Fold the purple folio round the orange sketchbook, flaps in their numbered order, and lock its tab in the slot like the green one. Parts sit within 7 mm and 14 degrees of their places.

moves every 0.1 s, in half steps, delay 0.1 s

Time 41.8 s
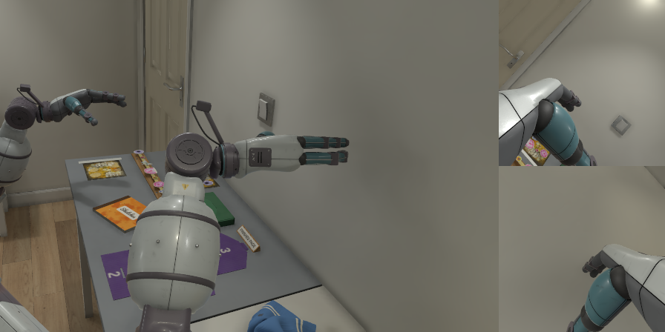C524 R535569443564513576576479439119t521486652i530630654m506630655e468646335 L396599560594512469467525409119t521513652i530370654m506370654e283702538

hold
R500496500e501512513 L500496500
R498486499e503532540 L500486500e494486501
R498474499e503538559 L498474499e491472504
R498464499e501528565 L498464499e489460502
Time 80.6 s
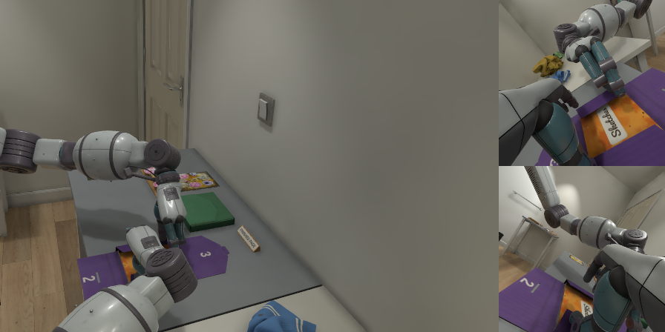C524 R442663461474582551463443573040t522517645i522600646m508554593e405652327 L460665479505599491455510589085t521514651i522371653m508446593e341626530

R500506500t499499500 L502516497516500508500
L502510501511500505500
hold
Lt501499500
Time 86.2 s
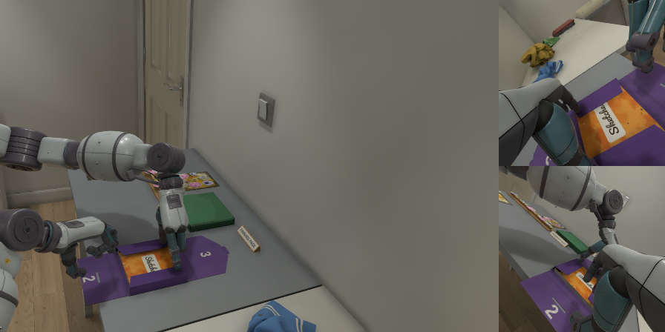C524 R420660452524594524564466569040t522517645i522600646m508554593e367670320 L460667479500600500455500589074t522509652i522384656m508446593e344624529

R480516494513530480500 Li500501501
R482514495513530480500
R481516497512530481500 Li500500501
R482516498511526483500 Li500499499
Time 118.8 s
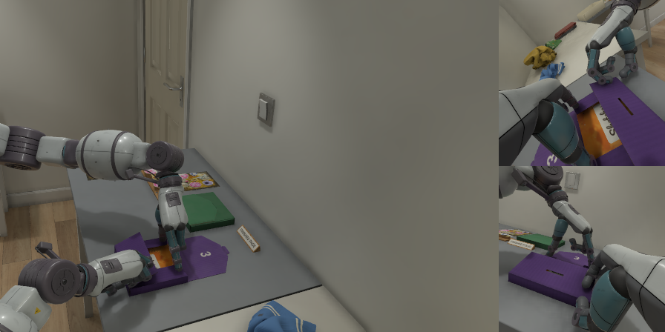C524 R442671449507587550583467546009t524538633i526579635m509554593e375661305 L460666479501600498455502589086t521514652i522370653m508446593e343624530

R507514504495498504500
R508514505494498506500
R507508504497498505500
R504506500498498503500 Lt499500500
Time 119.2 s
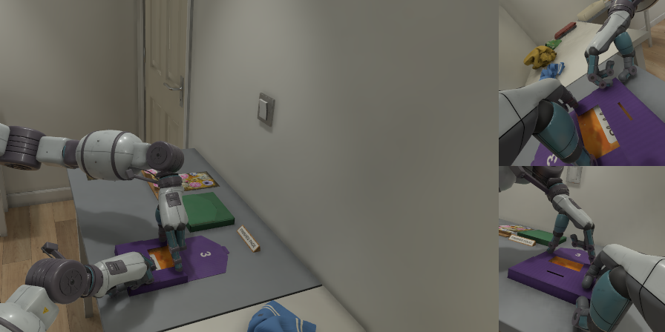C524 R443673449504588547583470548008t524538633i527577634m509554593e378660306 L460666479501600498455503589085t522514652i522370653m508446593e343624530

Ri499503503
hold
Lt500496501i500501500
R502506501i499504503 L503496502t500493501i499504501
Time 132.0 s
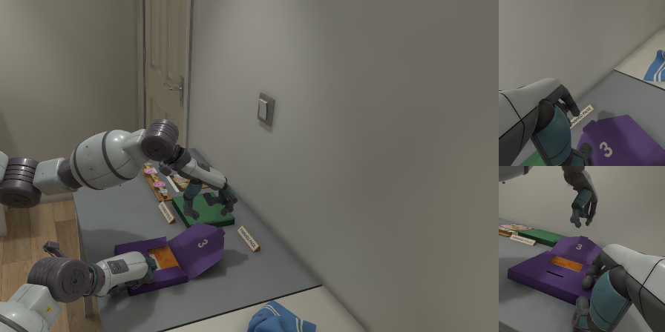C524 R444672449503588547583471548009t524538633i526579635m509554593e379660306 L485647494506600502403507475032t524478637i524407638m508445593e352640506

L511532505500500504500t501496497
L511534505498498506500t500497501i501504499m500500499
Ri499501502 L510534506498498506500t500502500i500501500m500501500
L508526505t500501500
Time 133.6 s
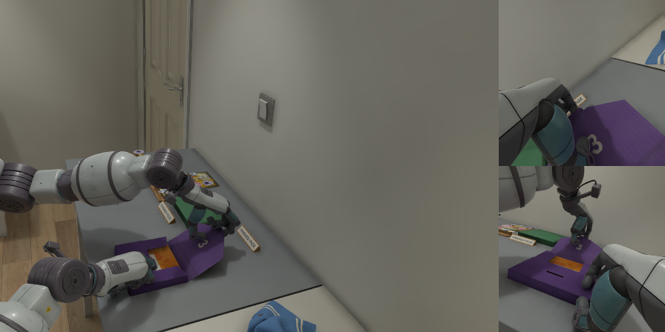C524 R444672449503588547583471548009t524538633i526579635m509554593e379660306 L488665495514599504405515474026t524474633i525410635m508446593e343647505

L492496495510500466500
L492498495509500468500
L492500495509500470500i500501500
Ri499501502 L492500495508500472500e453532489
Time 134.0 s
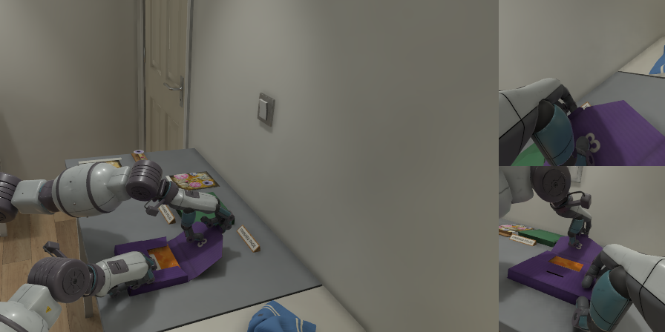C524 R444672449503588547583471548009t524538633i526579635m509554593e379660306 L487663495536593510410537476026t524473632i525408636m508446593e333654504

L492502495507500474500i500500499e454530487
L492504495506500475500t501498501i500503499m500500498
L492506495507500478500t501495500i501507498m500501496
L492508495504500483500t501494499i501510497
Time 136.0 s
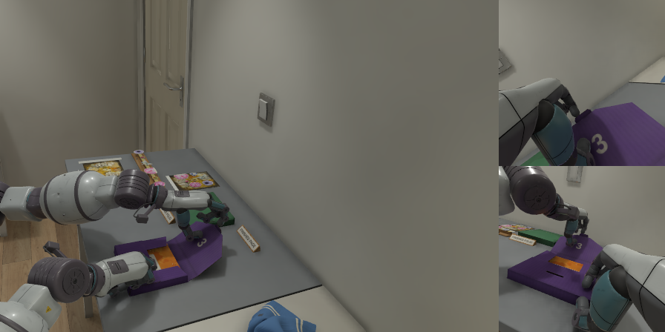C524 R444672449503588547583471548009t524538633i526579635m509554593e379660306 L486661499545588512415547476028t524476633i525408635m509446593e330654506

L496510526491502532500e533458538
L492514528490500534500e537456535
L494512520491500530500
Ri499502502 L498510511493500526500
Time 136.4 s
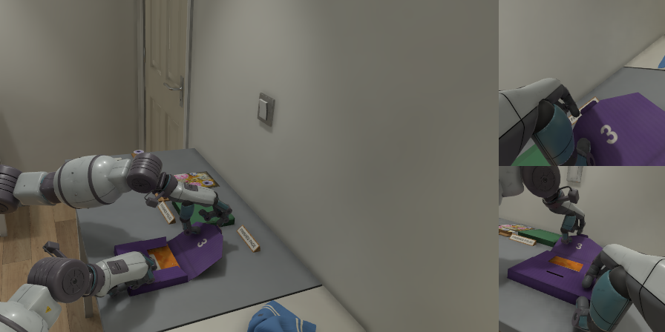C524 R444672449503588547583471548009t524538633i526579635m509554593e379660306 L484664504524597506407525475029t524476633i525408635m509446593e336646513

L502510504495500523500
L501510503493500522500
L494512498493500526500
L488512492492500528500
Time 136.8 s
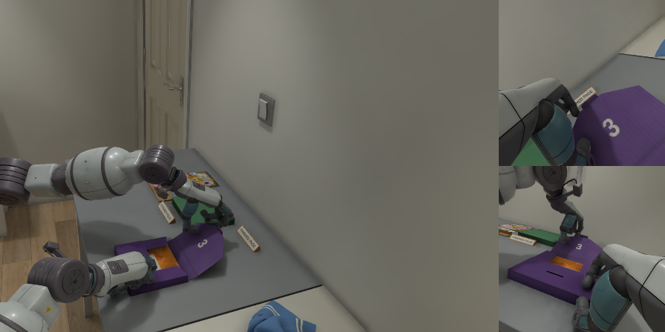C524 R444672449503588547583471548009t524538633i526579635m509554593e379660306 L482666504505600501404505474029t524476633i525408635m509446593e343641513

Ri499501503 L481510488495500523500
L477508488496500514500
L474486488
Ri499502502 L473468487500500500500
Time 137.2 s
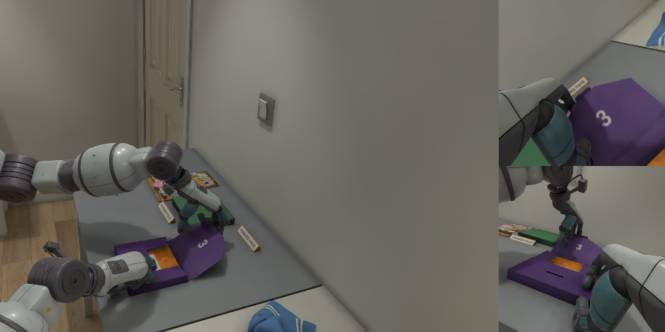C524 R444672449504588547583471548009t524538633i526578636m509554593e379660306 L477667502494600498404493474029t524476633i525408635m509446593e345640513

L469458485502500497500
L467458481502500497500
L462458478500500496500
L454458475500500496500
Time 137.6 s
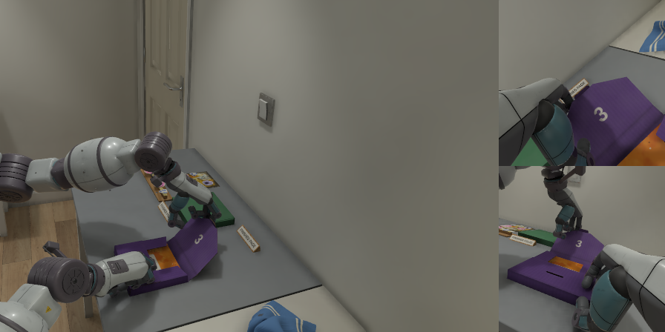C524 R444672449503588547583471548009t524538633i526578636m509554593e379660306 L471658498497600499404497474029t524476633i525408635m509446593e340642515

L444466472500500496500
L438474467500500496500i500500501
L433486467500500496500e449518513
L431498463502500494500
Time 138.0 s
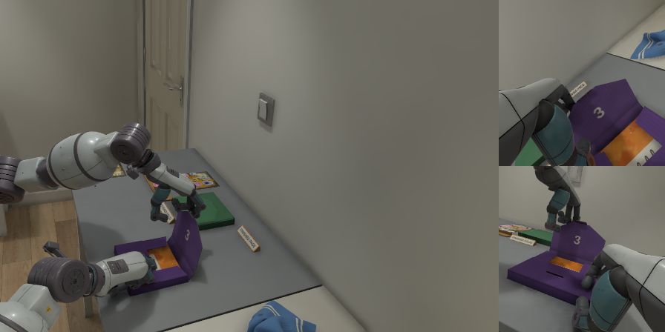C524 R444672449503588547583471548009t524538633i526578636m509554593e379660306 L457651491502600500404502474029t524476633i524407636m509446593e331645518

L434510463503500495500
Ri499503501 L438522463502500497500
L447530464500500496500i500500499
L453538465500500496500
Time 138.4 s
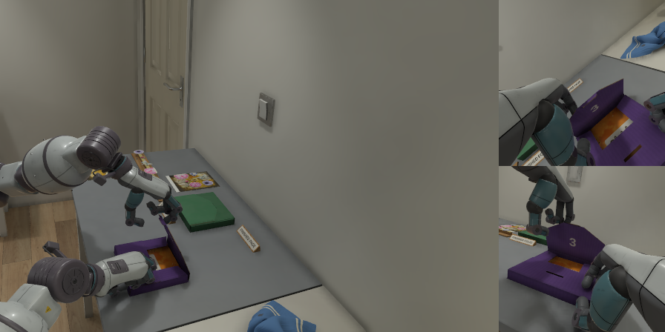C524 R443672449503588547583471548009t524538633i526579635m509554593e379660306 L443654484507600502404507474029t524476633i524408635m509446593e318651517

L462542466
Ri499502502 L472544470501502498500i500501500
L480542475500502496500
L487536483e471512493
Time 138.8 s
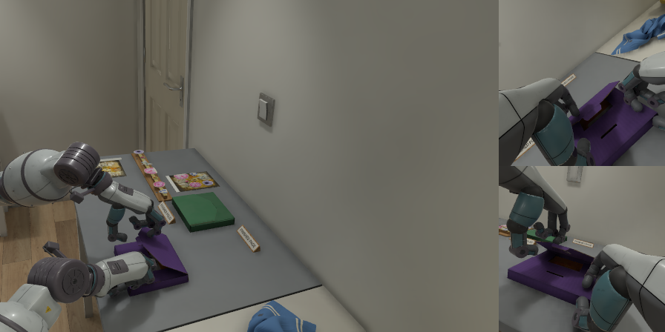C524 R443672449503588547583471548009t524538633i526579635m509554593e379660306 L437662478509600502404509474029t524476633i524407635m509446593e309656514

L492522490i500501500e487504499
L498510496500500500500i500501500
hold
L502502501i500501500
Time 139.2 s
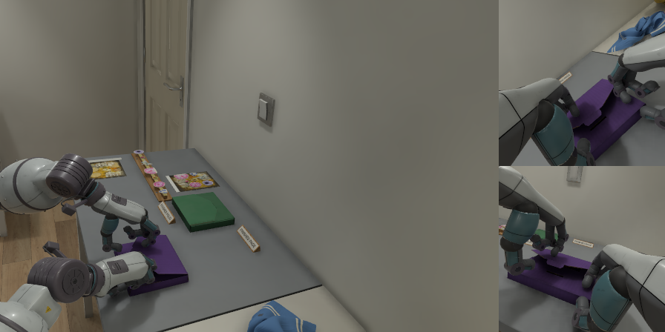C524 R444672449503588547583471548009t524538633i526579635m509554593e379660306 L436666476511599503404511474029t524476633i524408635m509446593e307657514

hold
L500498500t499502503i499499503
R500508500 L494490494t498505508i498494509
R497508498i499501503 L489482491t497508513i497490515
R496508500 L489484488t498508515i498490517
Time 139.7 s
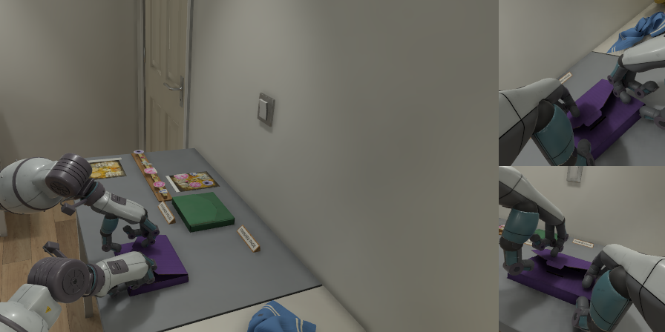C524 R443672449504588547583471548009t524538633i526580635m509554593e379660306 L434664475511599502404511474037t522481642i522401645m509446593e307657514

R494508498e500498496 L490490489501498503500t501508511i499491512
R494510498 L492498490t502507506
R494510498i500499501 L494500491499500502500i501498501
R494510498i500498500 L492502490498502503500t500503501i501499500
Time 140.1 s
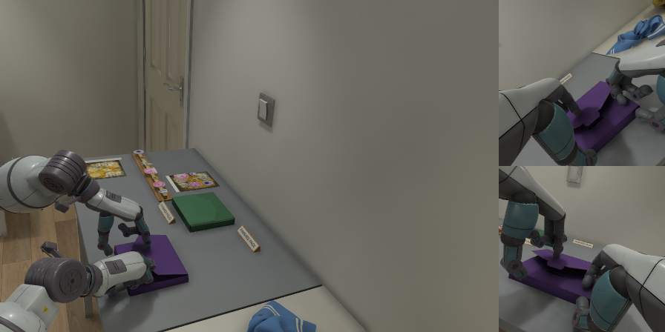C524 R443672449504588547583471548010t524538633i525582637m509554593e379659305 L432662473510599502404510473051t523491653i521392657m509446593e308657513

R492510497i500497499 L490502489t499503500
R492510497 L492504490501500503500t498502500i500500499
R492510497i500497499 L494506491
R494508498i500497500 L497506493499500502500i500501499
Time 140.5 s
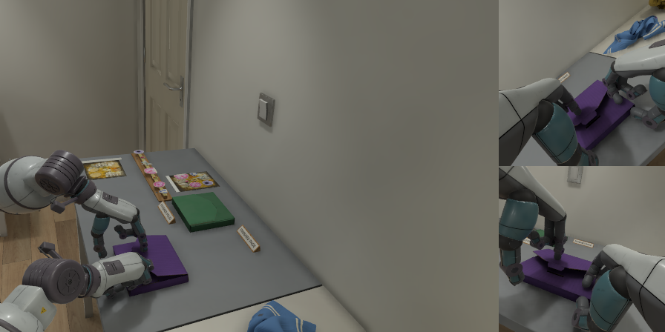C524 R441672448504588547583471548009t524538633i526580636m509554593e378659304 L431663471508600502404508474054t522493653i522391656m509446593e307658512

R494508498 L499506494499500502500i500501499
Ri500497500 L499506497i500501499
L499504497
Li500500499
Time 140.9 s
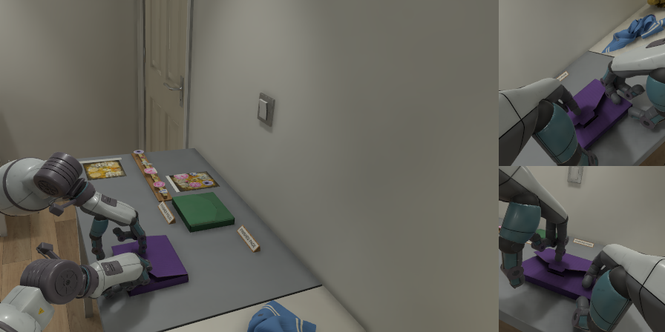C524 R441672448504588547583471548009t524538633i526580636m509554593e378659304 L430664470508600502404508474054t521493653i521391655m509446593e307658512

Ri500496499 L500502500
L500502500
hold
Ri500496500
hold
R497506498 L500502500i500501501
R495506497 L500504500
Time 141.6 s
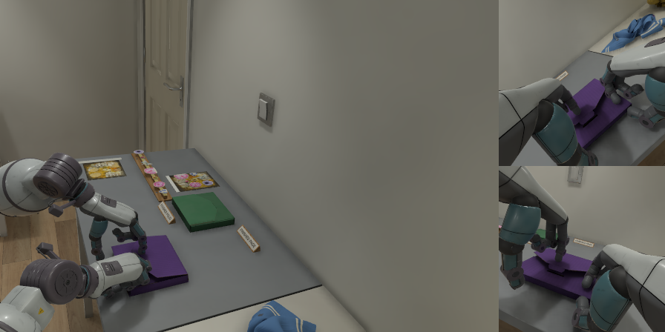C524 R441672448503588547583471548008t524538633i526578635m509554593e378659304 L430664470508600502404508474054t521493653i521391654m509446593e307659512

R494506498 L500504500
R494508498 L500504500
R494508498i500498500 L502506501
L502508501
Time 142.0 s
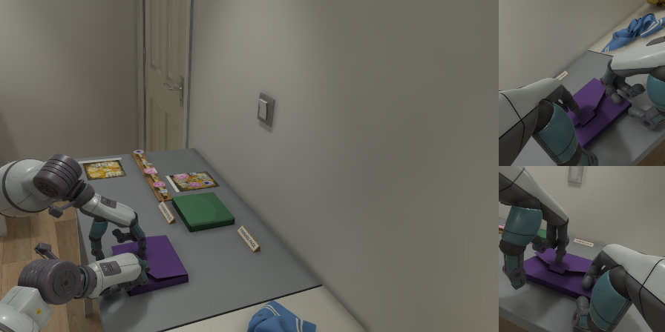C524 R440672447503588547583471548008t524538633i526578635m509554593e377659303 L430665470508600502404508474054t521493653i521391655m509446593e307659512

L500506500
Ri500498500 L500506500
hold
L500504500
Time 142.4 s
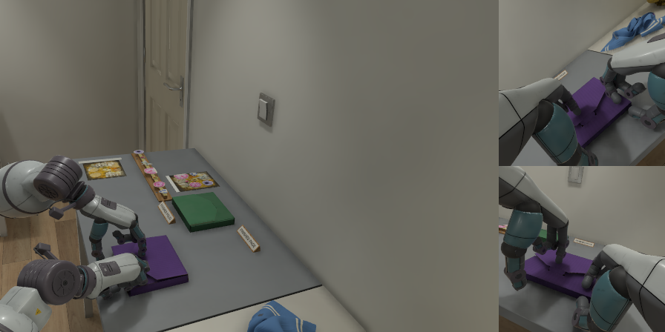C524 R440672447503588547583471548008t524538633i526578635m509554593e377659303 L430666470508600502404508474054t521493653i521391655m509446593e306659512

hold
Ri500499500
hold
R498506499 L502502501
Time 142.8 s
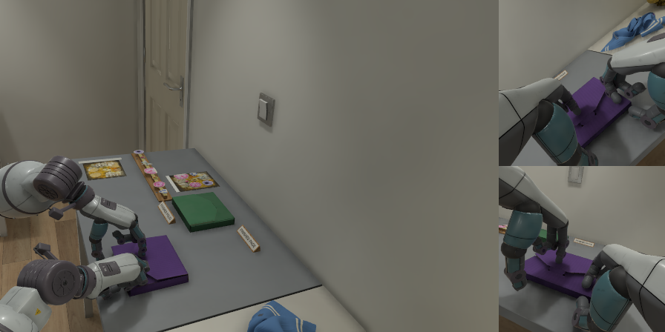C524 R440673447503588547583471548008t524538633i526578635m509554593e377659303 L430666470508600502404508474054t521493653i521391655m509446593e306659512

Ri500499501 L503500502i500501499
R497506498 L506498502
L508498503
L508500503i500499500
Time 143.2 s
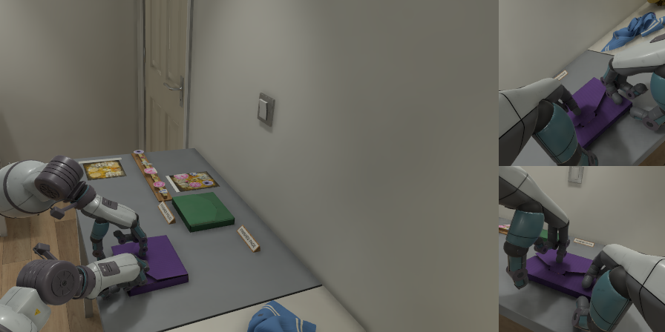C524 R439672447503588547583471548009t524538633i526579635m509554593e377659303 L431665470508600502404508474054t521493653i521392654m509446593e307659512

R497508498 L505502503
L505504503
Ri500498500 L505504503
L503504502i500499501
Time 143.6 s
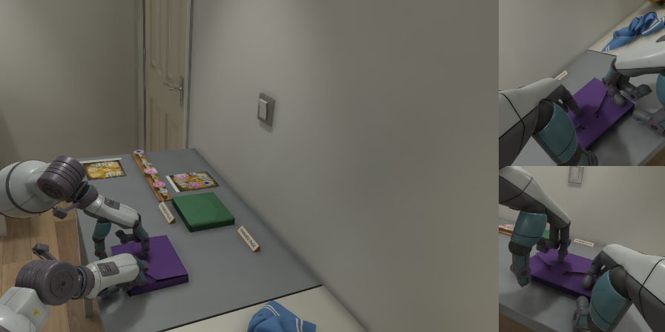C524 R439672447503588547583471548009t524538633i526579635m509554593e376659303 L432666471508600502404508474054t521493653i521391654m509446593e307659511

L503504502
Ri500497500
hold
hold
R502506501 L497502498
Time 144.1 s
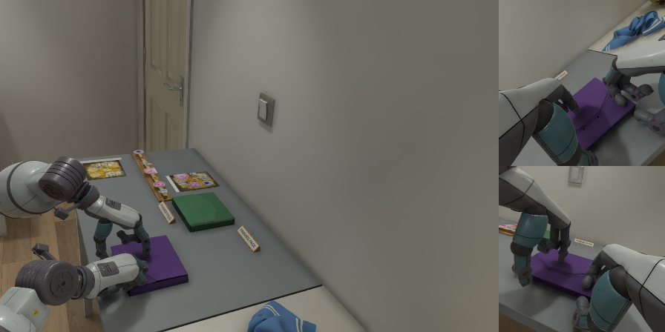C524 R439672447503588547583471548008t524538633i526579635m509554593e376659303 L432666471508600502404508474055t521493653i521390655m509446593e307659511

R503506502 L493502496
R505508503 L492502495i500501500
R505506503 L493500496
R507506504i499501502 L493502496i500502499
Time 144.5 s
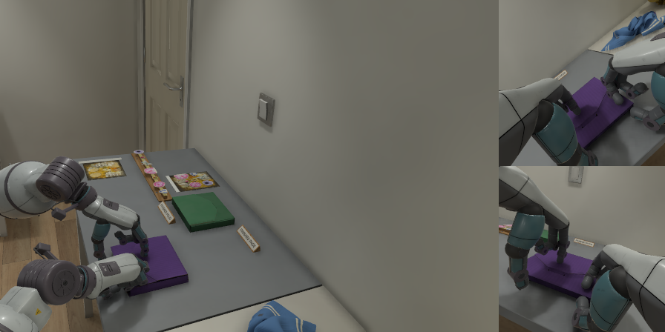C524 R440673447503588547583471548007t524538633i527575634m509554593e377659303 L431666470508600502404508474055t521493653i521390655m509446593e306659511

R507506504i499502502 L493502496
R507506504i499503502 L492502495
R507506504i499505503 L493500496
Ri498505503 L495504497
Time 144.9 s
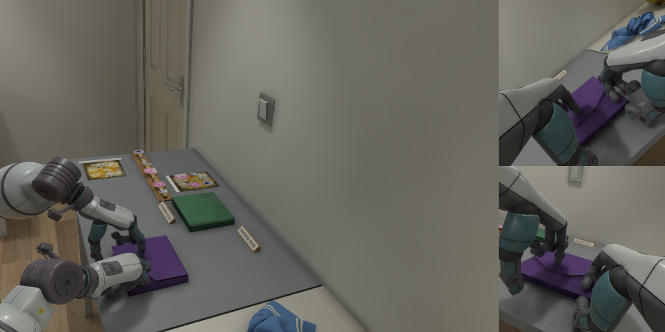C524 R441673448503588547583471548006t524538633i527575634m509554593e378659304 L429666469508600502404508474054t521493653i521391654m509446593e305659511

R503506502i498506503 L498506499i500500501e498496506
Ri498506503 L498508499
Ri498506503 L499508502
Ri498506503 L499510502
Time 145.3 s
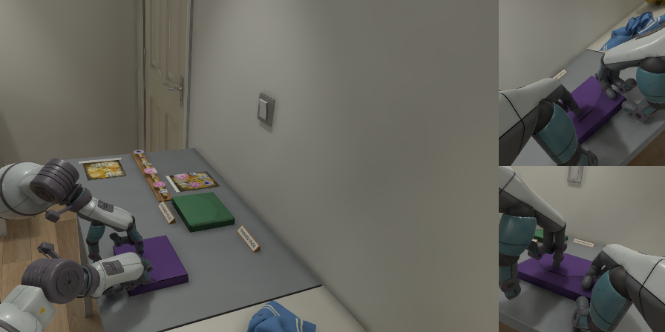C524 R441672448503588547583471548008t524538633i526578635m509554593e378659304 L428667469508600502404508474055t521493653i521391655m509446593e304659512

L500510500
L500512500
L499514502
Li501501500
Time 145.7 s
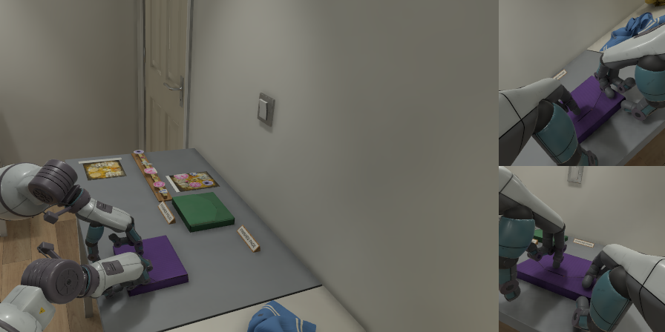C524 R441672448504588547583471548009t524538633i526580635m509554593e378659304 L428667468509600502404510474055t521493653i521389655m509446593e303659512

hold
Ri499503503 L502512501i501502500
Li501503500
Ri499502503
L502512501498500506500
Ri499502502 L502514501i501504501
hold
L502516501i501505501
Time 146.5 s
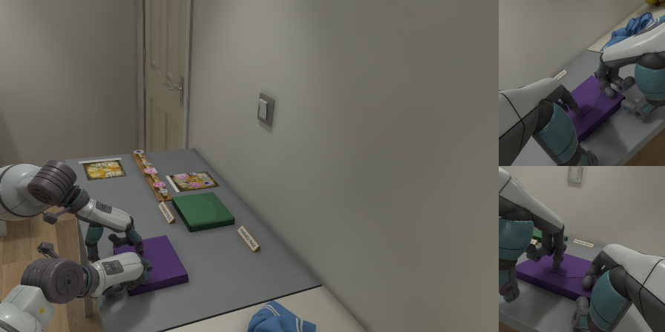C524 R441672448504588547583471548009t524538633i526579636m509554593e378659304 L428667469510600502404510474055t521493653i521389654m509446593e303660512

hold
hold
R505510503i499502501 L500516500i501505501
R507510504
R508508505 Li501506501
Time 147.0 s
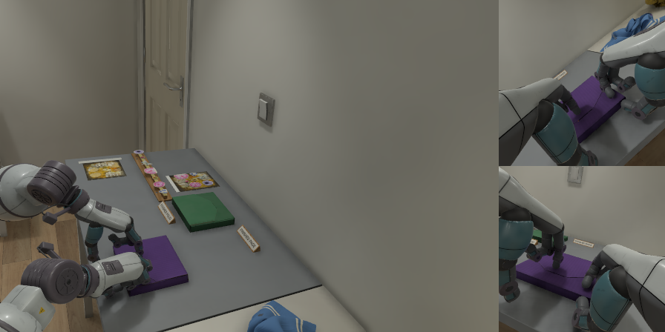C524 R441672448504588547583471548009t524538633i526579635m509554593e378660305 L428667468510599502404510474055t521493653i521389655m509446593e303660512

R511508505 L500516500
R511508505
R510508504 Li501507500
R508508505 L498516499
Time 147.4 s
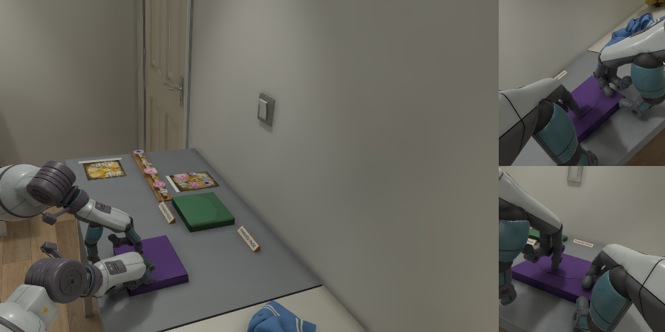C524 R443672449503588547583471548008t524538633i526578635m509554593e379659305 L428667468510599502404510474055t521493653i521389655m509446593e303660512

R508508505 Li501508500
R508508505
L500516500i502510501
Rt500503499
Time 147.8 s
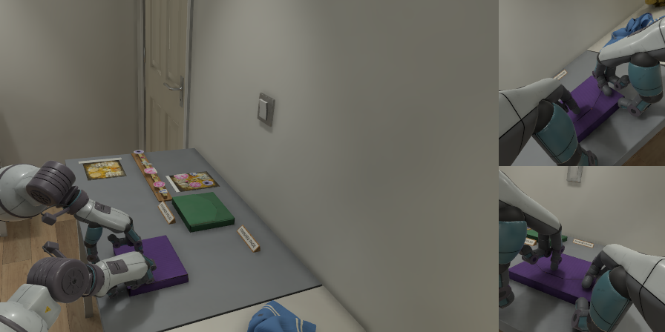C524 R443672449503588547583471548011t524535634i526578635m509554593e380659306 L428668468510599502404510474056t521493653i521388654m509446593e303660511

Rt500504499i499504503 Li502511501
hold
Rt500505499 L500512500i502512501
L500510500
Rt500506499 L500508500i502513501
R507508504 L498508499
